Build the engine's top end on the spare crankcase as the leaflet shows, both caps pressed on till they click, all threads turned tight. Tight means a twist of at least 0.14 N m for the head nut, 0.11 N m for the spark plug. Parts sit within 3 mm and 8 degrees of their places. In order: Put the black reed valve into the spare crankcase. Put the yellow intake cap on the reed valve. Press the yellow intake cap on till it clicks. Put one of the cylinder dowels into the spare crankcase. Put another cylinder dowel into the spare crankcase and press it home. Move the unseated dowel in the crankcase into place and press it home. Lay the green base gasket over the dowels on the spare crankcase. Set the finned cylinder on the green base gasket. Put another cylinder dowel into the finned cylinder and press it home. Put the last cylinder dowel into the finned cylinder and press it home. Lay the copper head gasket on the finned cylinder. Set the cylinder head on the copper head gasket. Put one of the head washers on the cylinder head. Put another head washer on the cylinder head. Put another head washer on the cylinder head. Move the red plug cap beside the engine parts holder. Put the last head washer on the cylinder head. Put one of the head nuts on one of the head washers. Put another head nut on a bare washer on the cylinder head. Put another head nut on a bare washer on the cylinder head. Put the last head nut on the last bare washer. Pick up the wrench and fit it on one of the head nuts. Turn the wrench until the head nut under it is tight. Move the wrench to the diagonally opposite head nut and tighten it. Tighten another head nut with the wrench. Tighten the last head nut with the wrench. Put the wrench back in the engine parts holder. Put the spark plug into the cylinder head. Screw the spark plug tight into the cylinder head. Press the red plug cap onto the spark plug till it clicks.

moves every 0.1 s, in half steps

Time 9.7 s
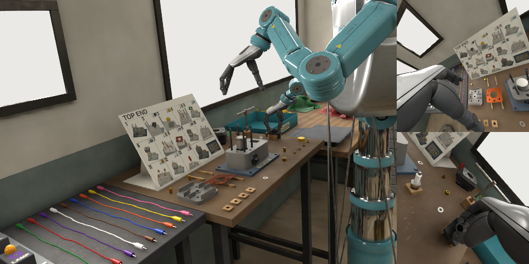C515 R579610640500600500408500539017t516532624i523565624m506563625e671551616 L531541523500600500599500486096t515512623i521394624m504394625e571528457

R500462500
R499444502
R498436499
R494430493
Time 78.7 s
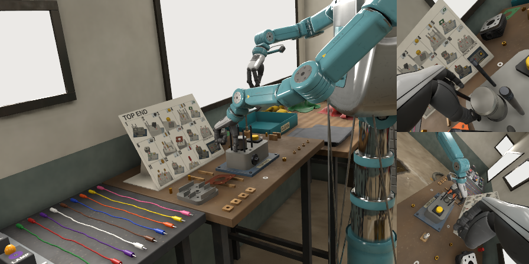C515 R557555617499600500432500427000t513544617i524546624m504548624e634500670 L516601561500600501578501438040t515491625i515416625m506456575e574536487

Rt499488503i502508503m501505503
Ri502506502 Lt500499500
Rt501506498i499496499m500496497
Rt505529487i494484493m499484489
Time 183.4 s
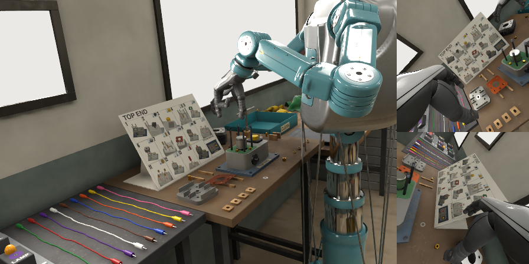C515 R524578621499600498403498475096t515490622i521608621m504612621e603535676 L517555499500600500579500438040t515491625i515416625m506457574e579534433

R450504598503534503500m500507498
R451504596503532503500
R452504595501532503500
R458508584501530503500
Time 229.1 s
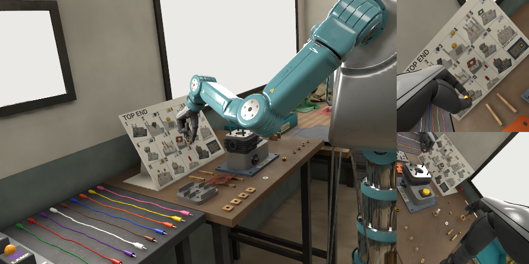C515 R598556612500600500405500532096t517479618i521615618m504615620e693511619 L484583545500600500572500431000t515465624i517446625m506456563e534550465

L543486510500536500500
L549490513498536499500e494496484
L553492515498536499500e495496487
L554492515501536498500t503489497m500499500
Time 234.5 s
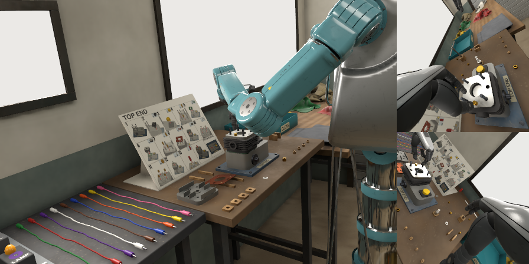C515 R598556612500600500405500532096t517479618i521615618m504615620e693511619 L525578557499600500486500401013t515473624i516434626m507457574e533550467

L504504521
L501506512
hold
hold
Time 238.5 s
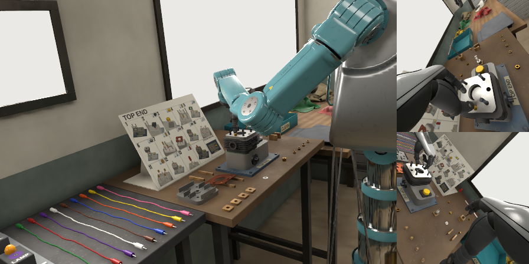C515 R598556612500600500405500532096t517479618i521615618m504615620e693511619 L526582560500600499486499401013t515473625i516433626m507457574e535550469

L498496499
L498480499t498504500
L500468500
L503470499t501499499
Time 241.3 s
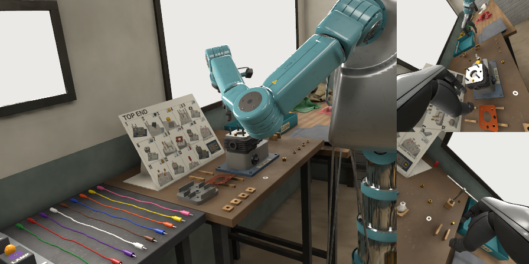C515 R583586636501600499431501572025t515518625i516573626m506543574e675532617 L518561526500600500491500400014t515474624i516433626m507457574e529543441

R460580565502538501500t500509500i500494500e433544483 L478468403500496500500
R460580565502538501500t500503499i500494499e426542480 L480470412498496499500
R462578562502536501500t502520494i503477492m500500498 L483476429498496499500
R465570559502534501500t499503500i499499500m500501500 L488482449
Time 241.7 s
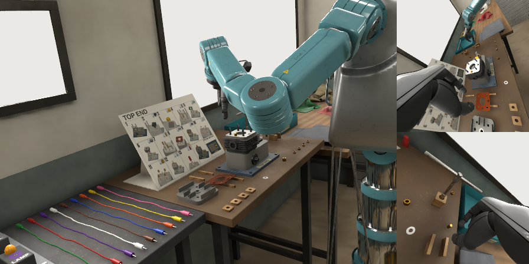C515 R576603649501600499452502588003t516532622i517556622m506543573e660540613 L514556509500600500494500400014t515474624i516433626m507457574e531535423

R473558547502528501500t501514497i501489497m500500499 L492490468
R483546529502518501500t499493502i498512503m500500501
R491530516 L499498497
R495512507502502501500
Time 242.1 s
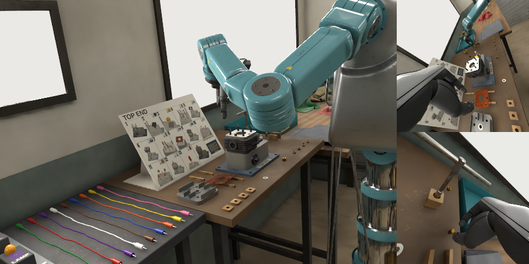C515 R573611655501600499462501593011t515528624i516565625m506543574e649544609 L514555506500600500494500400014t515474624i516433626m507457574e532533420

R497502501
hold
hold
R498516499
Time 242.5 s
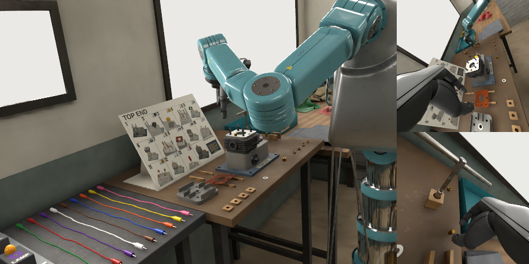C515 R572612655500600500462500593014t515526624i515567625m506543574e649544609 L514555506500600500494500400014t515474624i516433626m507457574e531533420

R498532499
R496536498
R498530499
R500518500
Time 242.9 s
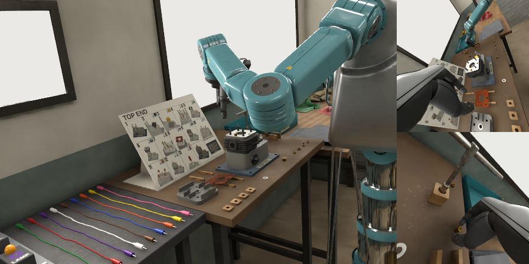C515 R572618654501600500462501593014t515526624i515567625m506543574e646546607 L514555506500600500494500400014t515474624i516433626m507457574e531533420

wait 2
Rt500502500i500499500
Rt500504500i500497500
hold
Rt500504500i500497500
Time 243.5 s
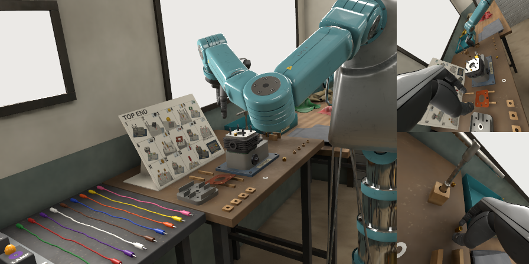C515 R572619654500600500462501593011t515529624i516566625m506543574e646546606 L514555506500600500494500400014t515474624i516433626m507457574e531533420

Rt500503500i500496500
Rt500503500
Rt500503500i500496500
Rt500503500i500496500
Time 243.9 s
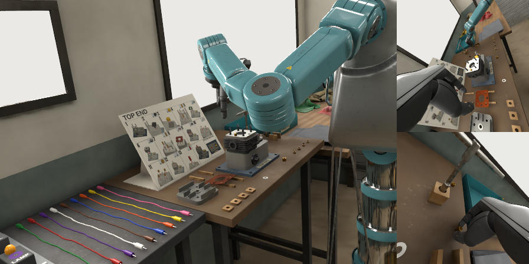C515 R572619654500600500462501593005t515532624i516562625m506543574e646546606 L514555506500600500494500400014t515474624i516433626m507457574e531533420

Rt500503500i500496500
Rt500503500i501496500
Rt500503500i501496500
Rt499500500i500499500
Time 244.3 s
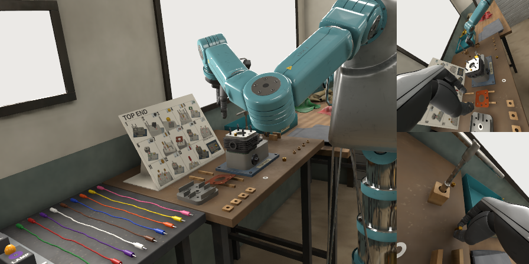C515 R572619655500600500462500593000t516535624i516557626m506543574e646546606 L514555506500600500494500400014t515474624i516433626m507457574e531533420

Rt500504498i500495498m500500499
Rt501509497i501491496m500500497
Rt501511496i501490496
Rt501510497m500500497
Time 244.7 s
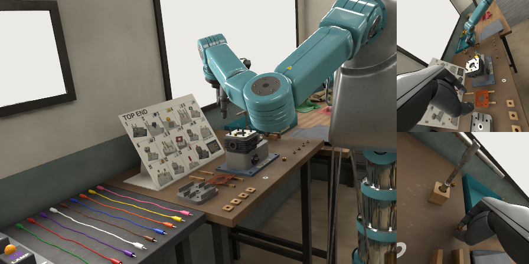C515 R572619655500600500462501593000t515536624i516556625m506544571e646546606 L514555506500600500494500400014t515474624i516433626m507457574e531533420

Ri501492497m500500497
Rm500500497
Rm500500497
hold
R500490500m500500497
R501474498
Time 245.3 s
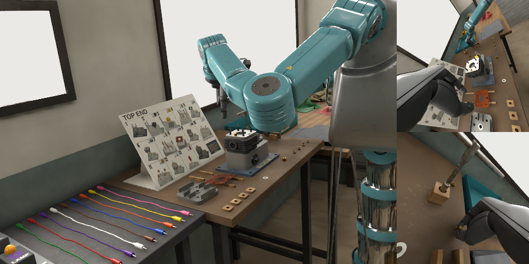C515 R572618654500600500462501593000t515536624i516556625m506544567e646546607 L514555506500600500494500400014t515474624i516433626m507457574e531533420

R503458488500494500500
R510448474500484500500m500500497
R515442456500474500500
R519434447500468500500e566472529
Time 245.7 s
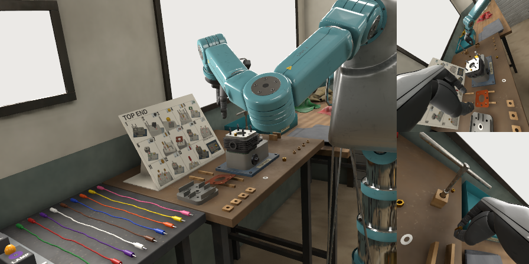C515 R573608649500600500453500588000t515536624i516556625m506544564e655544610 L514555506500600500494500400014t515474624i516433626m507457574e531533420

R520430441498466499500
R520430439498464499500
R520430439498464499500
R520428439498464499500
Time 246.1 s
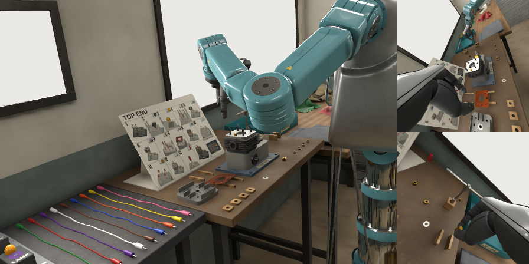C515 R578593637500600500432500574000t515536624i516556625m506544563e667537615 L514555506500600500494500400014t515474624i516433626m507457574e531533420

R520426439498464499500
R520428439498462499500
R519430443498464499500
R517434446498468499500
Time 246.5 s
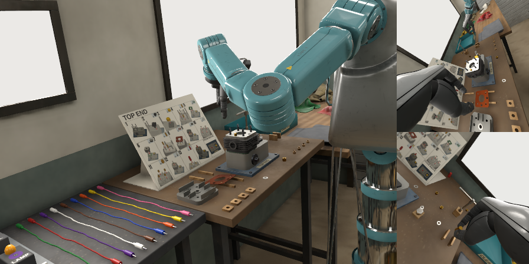C515 R582578624501600500416501554000t515536624i516556625m506544563e676529618 L514555506500600500494500400014t515474624i516433626m507457574e531533420

R516444454500472500500
R511460465500478500500
R506476481498488499500
R501490492
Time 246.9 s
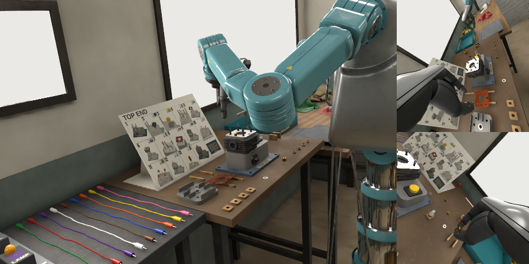C515 R585569617501600500408501540000t515536624i516556625m506544563e679525620 L514555506500600500494500400014t515474624i516433626m507457574e531533420

hold
hold
hold
hold
B500506500
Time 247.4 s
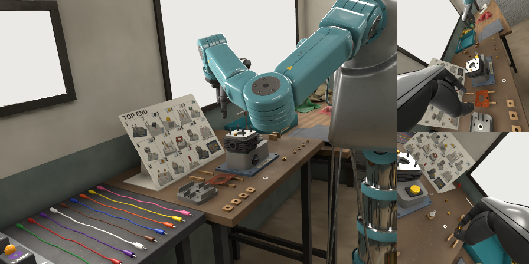C515 R585569616501600500408501540000t515536624i516556625m506544563e679525620 L514554506500600500494500400014t515474624i516433626m507457574e531533420

B500517500
Rt502510497m500501499 B500529500
B500540500
R497498497 L497502497 B500549501
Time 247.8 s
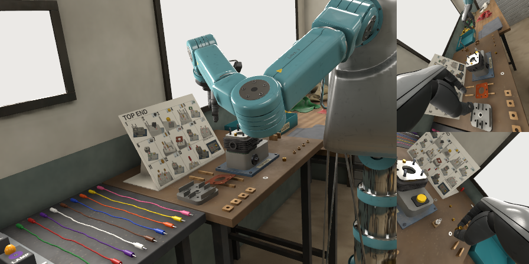C515 R576569605501600500408501540000t516536624i516556625m506545563e672525611 L505554495500600500494500400014t515474624i516433626m507457574e524533411

B500556501
B500561500
B500564500
B499565500
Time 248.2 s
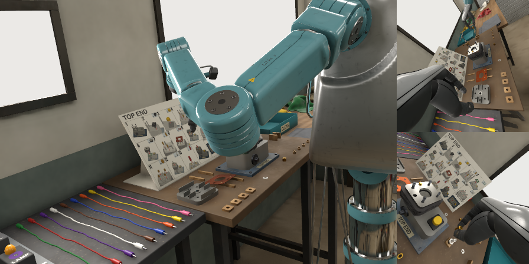C515 R559569584501600500408501540000t516536624i516556625m506545562e655525590 L488555473500600500494500400014t515474624i516433626m507457574e508533390

B499563500
B500558500
B500552501
B500544501
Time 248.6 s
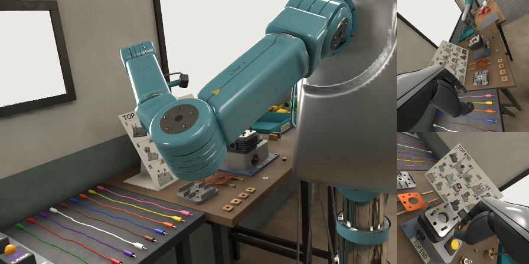C515 R543569564501600500408501540000t516536624i516556625m506545562e639525570 L472555453500600500494500400014t515474624i516433626m507457574e492533369

B500535500
B500524500
B500512500
hold
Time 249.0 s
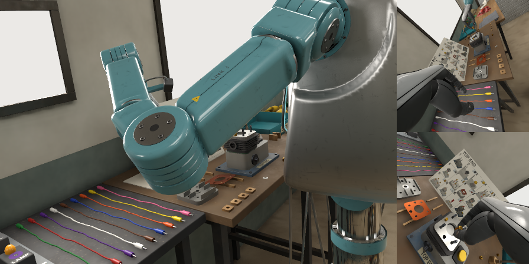C515 R537569557501600500408501540000t516536624i516556625m506545562e632525561 L467555446500600500494500400014t515474624i516433626m507457574e485533360

R503502503499498502500
hold
R501500498500500500500
R499498497
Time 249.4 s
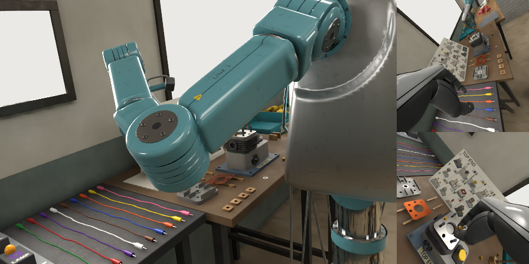C515 R538569557501600500408501539000t516536624i516556625m506545562e632525561 L467555446500600500494500400014t515474624i516433626m507457574e485533361

hold
R499500502
hold
hold
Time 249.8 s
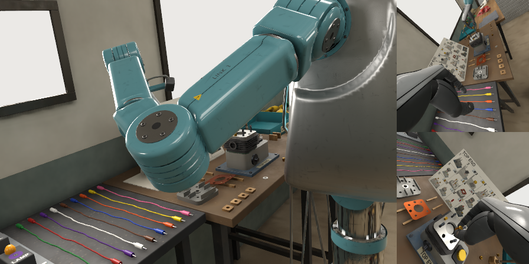C515 R538569557501600500408501539000t516536624i516556625m506545562e632525561 L467555447500600500494500400014t515474624i516433626m507457574e485533361

hold
R500516500
R498532499
R499548497
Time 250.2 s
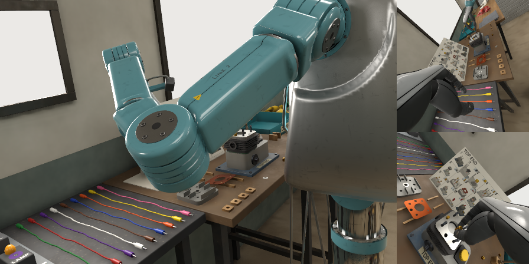C515 R538572557501600500408501539000t516536624i516556625m506545562e632526560 L467555447500600500494500400014t515474624i516433626m507457574e485533360

R499556497
R500550500
R500536500
R500518500
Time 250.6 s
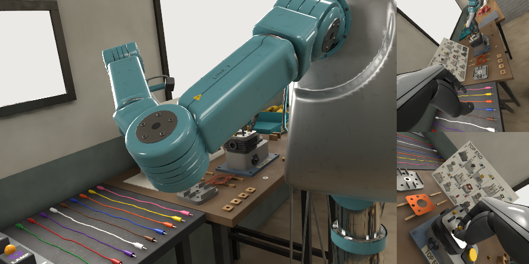C515 R538583557501600500408501539000t516536624i516556625m506545562e632530559 L467555447500600500494500400014t515474624i516433626m507457574e485533360

hold
hold
R503502499503500503500
R503506497504500506500
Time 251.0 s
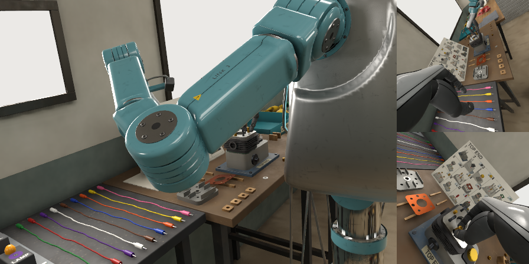C515 R538583557500600500408500539000t516536624i516556625m506545562e633530558 L467555447500600500494500400014t515474624i516433626m507457574e485533360

R503506497
hold
hold
R500502500
R500504500
